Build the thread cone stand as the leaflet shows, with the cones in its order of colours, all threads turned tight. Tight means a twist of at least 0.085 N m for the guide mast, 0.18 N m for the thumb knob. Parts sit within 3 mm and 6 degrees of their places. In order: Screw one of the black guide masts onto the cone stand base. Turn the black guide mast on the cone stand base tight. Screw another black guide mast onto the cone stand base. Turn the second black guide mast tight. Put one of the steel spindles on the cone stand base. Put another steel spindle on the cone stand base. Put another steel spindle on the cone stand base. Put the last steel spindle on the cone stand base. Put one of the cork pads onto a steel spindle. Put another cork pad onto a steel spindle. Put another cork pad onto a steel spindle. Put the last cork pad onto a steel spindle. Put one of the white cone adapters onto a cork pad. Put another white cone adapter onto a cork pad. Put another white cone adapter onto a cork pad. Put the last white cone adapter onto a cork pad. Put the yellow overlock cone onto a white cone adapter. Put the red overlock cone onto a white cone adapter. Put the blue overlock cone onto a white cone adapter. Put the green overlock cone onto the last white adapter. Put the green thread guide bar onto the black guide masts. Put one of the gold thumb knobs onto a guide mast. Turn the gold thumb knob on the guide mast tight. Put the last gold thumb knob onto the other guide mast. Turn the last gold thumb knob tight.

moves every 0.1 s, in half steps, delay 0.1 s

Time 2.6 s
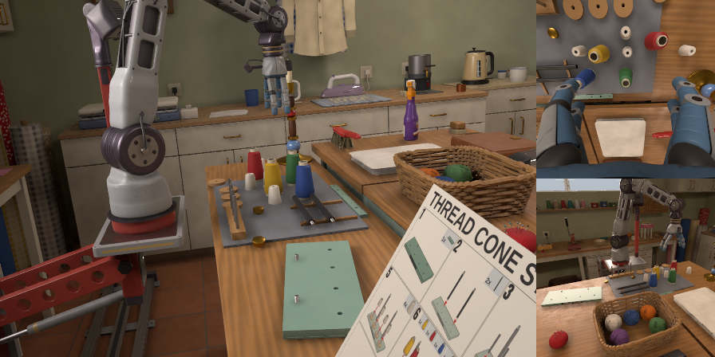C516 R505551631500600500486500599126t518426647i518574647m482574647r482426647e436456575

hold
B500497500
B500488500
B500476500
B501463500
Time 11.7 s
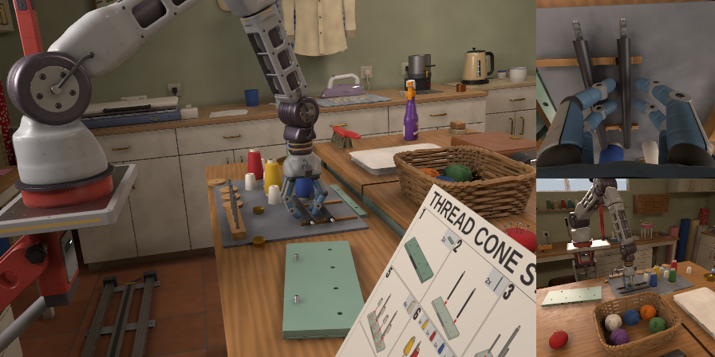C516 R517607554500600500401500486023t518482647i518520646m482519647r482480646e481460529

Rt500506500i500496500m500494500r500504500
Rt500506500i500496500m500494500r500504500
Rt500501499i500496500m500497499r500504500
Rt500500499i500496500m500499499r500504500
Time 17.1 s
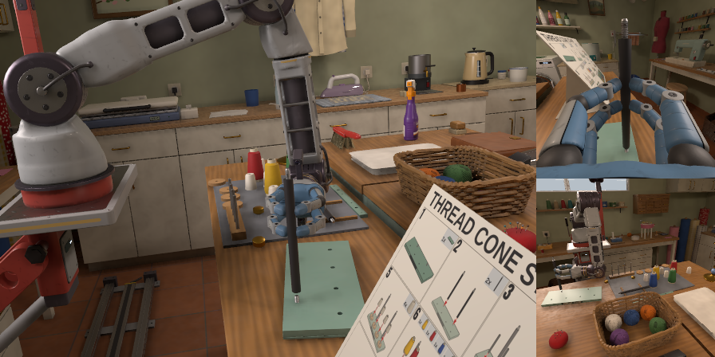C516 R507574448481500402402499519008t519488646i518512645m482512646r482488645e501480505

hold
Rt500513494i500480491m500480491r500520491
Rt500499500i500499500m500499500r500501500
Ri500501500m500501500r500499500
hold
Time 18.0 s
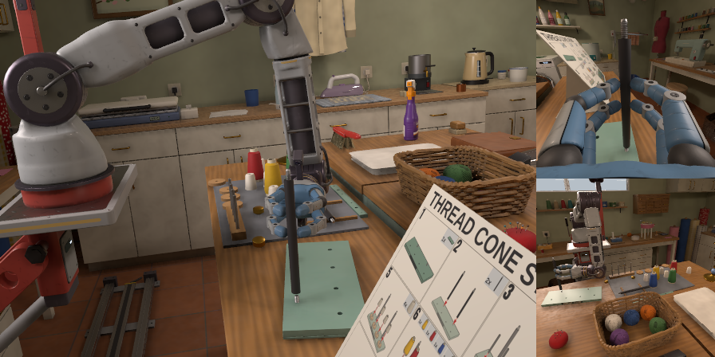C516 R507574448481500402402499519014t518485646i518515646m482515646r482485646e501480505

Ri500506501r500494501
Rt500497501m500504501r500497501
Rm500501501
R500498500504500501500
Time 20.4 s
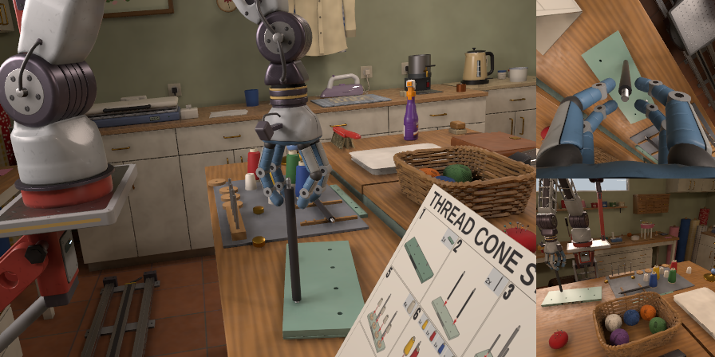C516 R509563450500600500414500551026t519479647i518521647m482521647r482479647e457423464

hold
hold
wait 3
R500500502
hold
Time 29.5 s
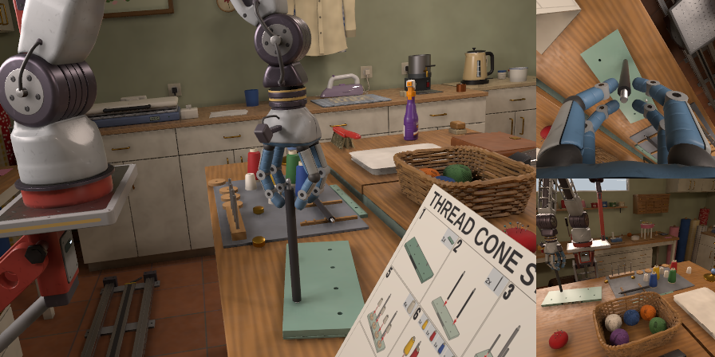C516 R509564450500600500414500551017t518484647i518517646m482517647r482483647e457423464

R502500500500510500500t500501500i500496500m500495500r500506500
R500500500500512500500t500502499i500498500m500499500r500501500
R500500500500512500500t500509496i500491496m500491496r500509496
R501500498500514500500t500515493i500483492m500483491r500517491
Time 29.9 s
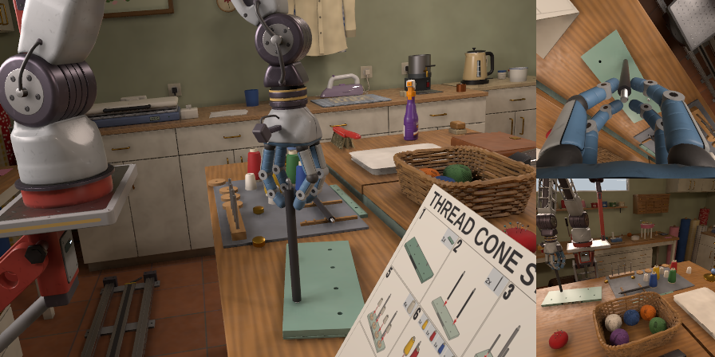C516 R509564450500600500418500557013t518485647i518514647m482512647r482488647e457423464

R503500497500532500500t500519491i500479489m500479489r500520489
R505500495500558500500i500479489r500516491
R507500488500588500500t500520491i500477488m500482490r500518490
R506500484502610500500i500476488m500482490
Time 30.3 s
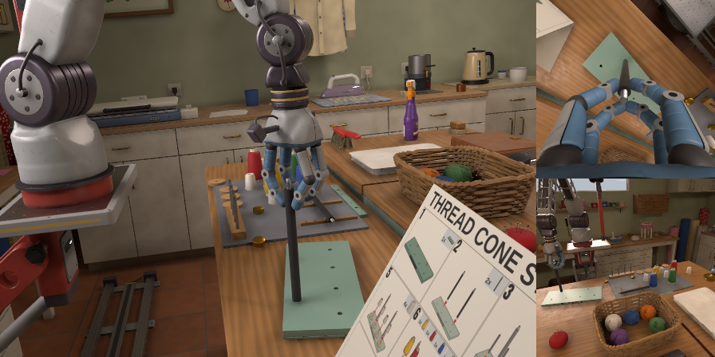C516 R510564449500600500437500578009t518487646i518512645m482505643r482494643e458424464

R504498483502622500500
R500498482500626500500
R495500481500628502500
R491500482500628500500t501519491i500477489m500483491r500517491
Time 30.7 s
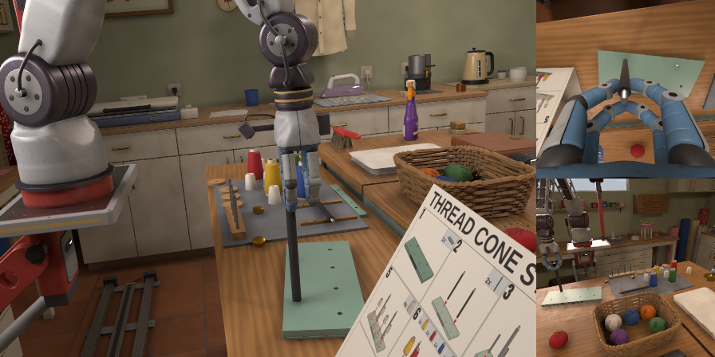C516 R511564445500600500526500596009t518487647i518512645m482505643r482495643e459424462

R486500485502626500500
R483500488500626500500t501518492i500478490m500484492r500516492
R481500490502626500500
R480500495500626500500
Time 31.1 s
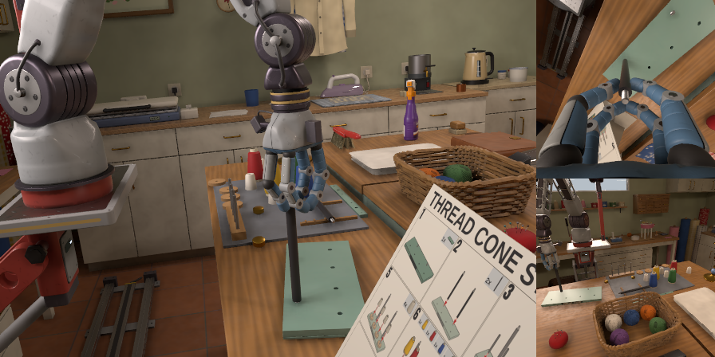C516 R509564442500600500586500552009t518487646i518513646m482505643r482494643e457424460

R477500500502626500500t501516493i500479490m500485493r500515493
R479500505502626500500i500479490m500486493r500514493
R480500509502626500500t500515493i499480490m500487493r500513493
R483500513500626502500t500514494i499481492m500488494r500512494
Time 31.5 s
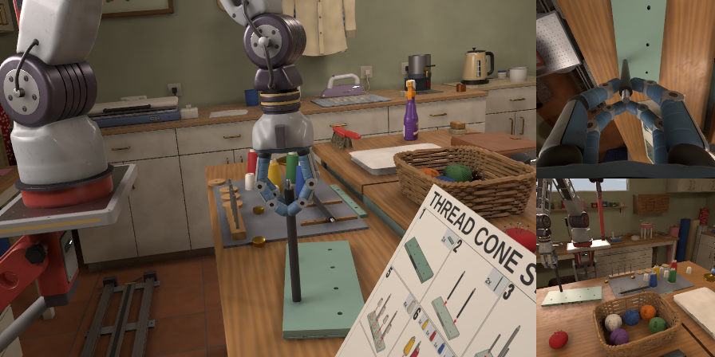C516 R505564442500600500595500468009t518488647i518513646m482505644r482494644e455422460

R485500516500626500500t500513494
R488500517500626500500i499482491m500489494r500511494
R493500520502626500500i499482492r500511495
R497500521502626500500t501512495i499482492m500489495
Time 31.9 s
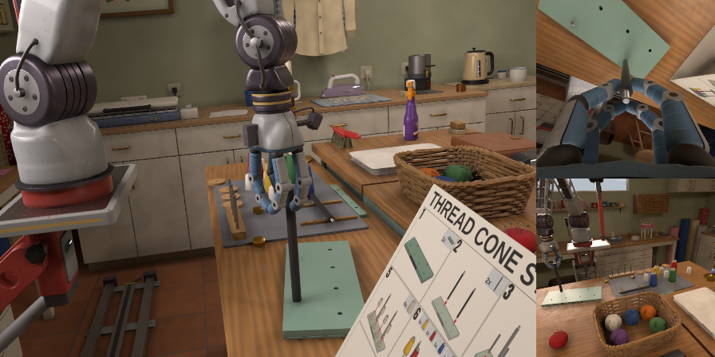C516 R502564445500600500537500407010t518488646i518514646m482505644r482494644e454422462

R501500520500624500500i499482492
R505500521500624500500i499481491m500489494r500512494
R509500518500626500500
R513500517500626500500i499482492r500511494
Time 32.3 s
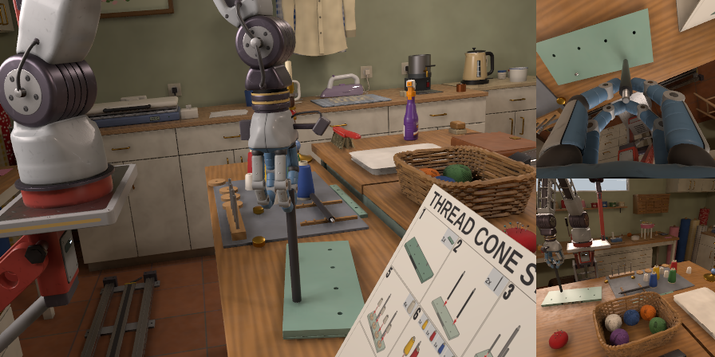C516 R502564449500600500453500412010t518488647i518514646m482505644r482494644e455421464

R516500513500626500500
R516500508500622498500
R514500505500604498500t500513494i499481491
R511500503500578500500
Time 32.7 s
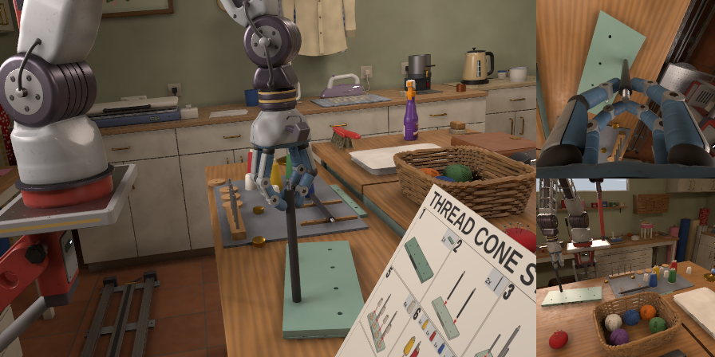C516 R506564451500600500401500485010t519488647i518513646m482505644r482494644e456422465

R506500500500544500500
R502500501500518500500t500514494m500488494r500513494
Ri499480491m500487493
Rt500515493
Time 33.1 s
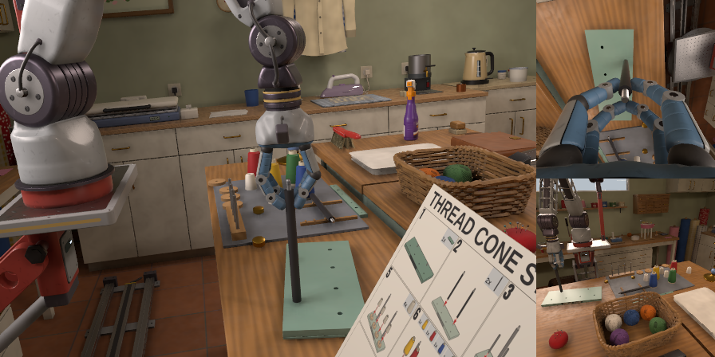C516 R507564451500600500400500505010t519487647i518513645m482505644r482494644e457422465

hold
R498500500500498500500t500507497i500490496m500493497r500507497
R498498500500494500500t500500501i500499500m500500501r500501500
R498500500500490500500t500499500i500501500m500501500r500499500
R498500500500488500500
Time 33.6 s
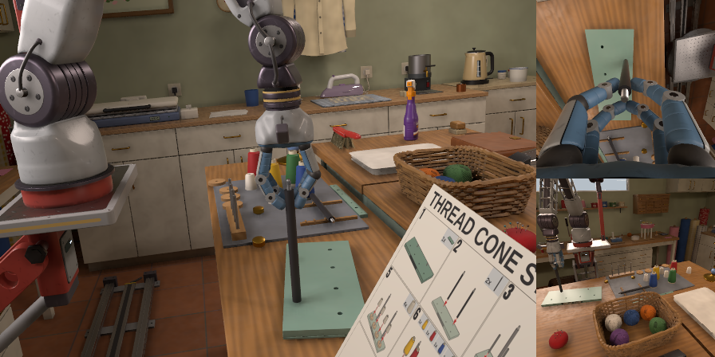C516 R506564451500600500400500500013t519485647i518515646m482507644r482493644e456422465

R496500499500476500500t500500499i500501499m500500499r500499499
R491500498500456500500t500499500i500501500m500501500
R489500497500428502500t500497500i500503500m500503500r500497500
R486500495500400502500t500497499
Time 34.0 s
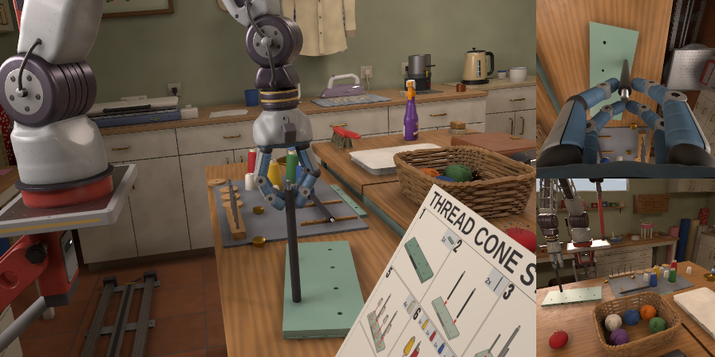C516 R505564451500600500404500472016t519484647i518516646m482508644r482492644e456422464

R485500491500382500500i500501500m500503500r500497500
R484500487500374500500m500505501r500495501
R487500483500374500500i500500501m500506502r500494502
R493500481500374500500m500506502r500495502
